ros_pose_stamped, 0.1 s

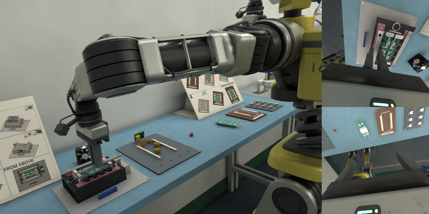R 298 -286 362, 0 0 -100, 0 -100 0, 110. L 367 457 95, 0 -1 -100, 100 -1 0, 11. Base. Camera -232 709 428, 73 -62 -28, -66 -75 -7
right_pose: {position: {x: 0.2982, y: -0.2856, z: 0.3618}, orientation: {x: -1.000, y: 0.000, z: 0.000, w: 0.000}}
right_gripper: {position: 0.1100}
left_pose: {position: {x: 0.3673, y: 0.4574, z: 0.0946}, orientation: {x: 0.712, y: 0.702, z: -0.004, w: 0.004}}
left_gripper: {position: 0.0113}
base: {forward: 0.0000, left: 0.0000, turn_left: 0.000}

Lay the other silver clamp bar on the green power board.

right_pose: {position: {x: 0.2982, y: -0.2857, z: 0.3618}, orientation: {x: -1.000, y: 0.000, z: 0.000, w: 0.000}}
left_pose: {position: {x: 0.3693, y: 0.4684, z: 0.0866}, orientation: {x: 0.712, y: 0.702, z: 0.000, w: 0.000}}
left_gripper: {position: 0.0064}
base: {forward: 0.0001, left: 0.0000, turn_left: 0.000}
